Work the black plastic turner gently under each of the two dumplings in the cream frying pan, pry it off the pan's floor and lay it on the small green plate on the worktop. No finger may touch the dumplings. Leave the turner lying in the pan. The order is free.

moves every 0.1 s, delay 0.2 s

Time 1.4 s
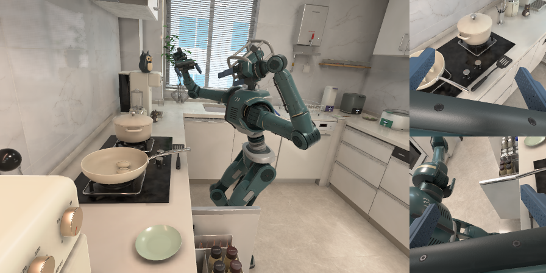C520 R485525585541540418409520464110e488563669 L527521498424538553565531570110e605566458

R500486500e500486501 L500486500e501486500
R500483500e500483500 L500483500e500483500
R500481500e500481500 L500481500e500481500
R500481500e500481500 L500481500e500481500
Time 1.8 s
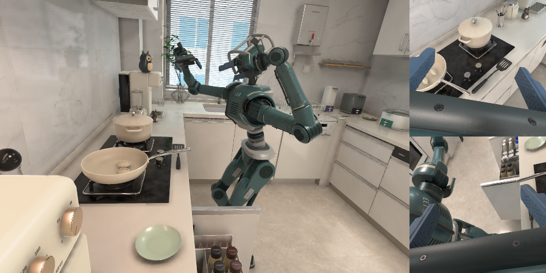C520 R485518585541540418409520464110e488556669 L527514498424538553565531570110e605559458

R500482500e500481500 L500482500e501481500
R500483500e500483501 L500483500e501483501
R500487500e500485502 L500487500e506484503
R500493500 L500493500e507490503
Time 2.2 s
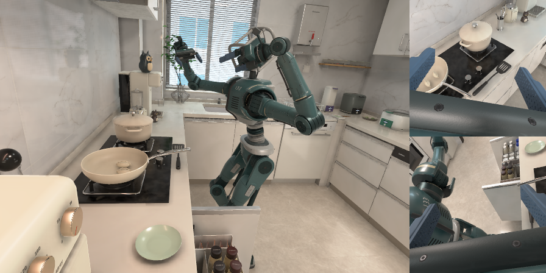C520 R485510585541540418409520464110e488548669 L527506498424538553565531570110e605550458

Le502497501
hold
hold
hold
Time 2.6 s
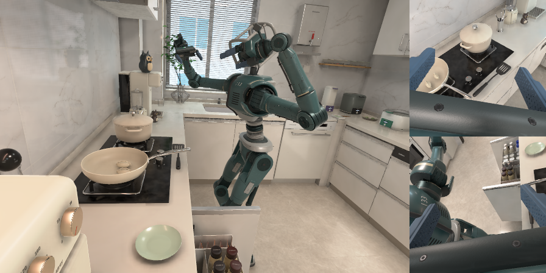C520 R485507585541540418409520464110e489544669 L527503498424538553564531570110e607546459

hold
L499500500
L493503500500501499500
R500500500 L483507501500503498500
L472511502500505496500
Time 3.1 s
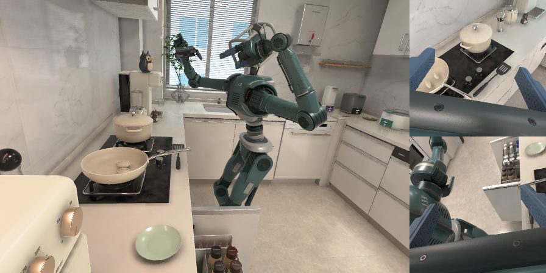C520 R485507585541540418409520464110e489544669 L527503498424538553565531570110e607546459

L462518504500506494500e471494488
L454526507500507493500e463495487
L448534512499508492500
L444544519498510490500
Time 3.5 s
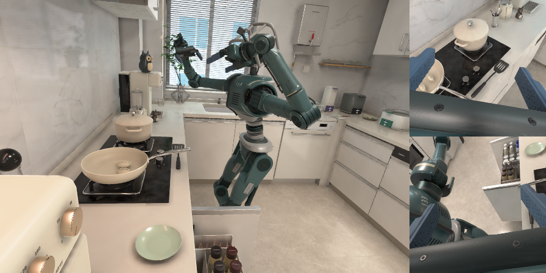C520 R485507585541540418409520464110e489544669 L513510499432543559572526564110e599544456

L443554526497511489500
L446563532495512489500
L453570537494512489500
L461575541493512490500
